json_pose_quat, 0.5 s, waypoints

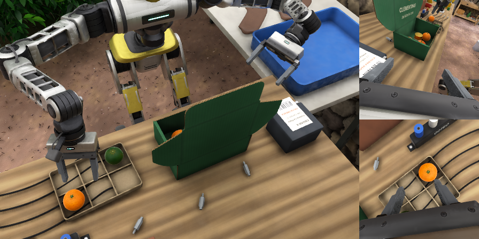R 556 -385 961, 34 -12 -93, -32 -95 0, 67. L 431 237 996, 29 -85 -45, -94 -33 1, 110. Camera 1004 -308 1724, -55 24 -80, 39 92 2
{"right": {"position": [0.556, -0.385, 0.961], "rotation": [0.032, 0.970, -0.161, 0.181], "gripper": 0.067}, "left": {"position": [0.431, 0.237, 0.996], "rotation": [0.308, 0.695, -0.491, 0.425], "gripper": 0.110}}

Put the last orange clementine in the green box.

{"right": {"position": [0.563, -0.418, 0.956], "rotation": [0.035, 0.966, -0.176, 0.188]}, "left": {"position": [0.431, 0.237, 0.995]}}
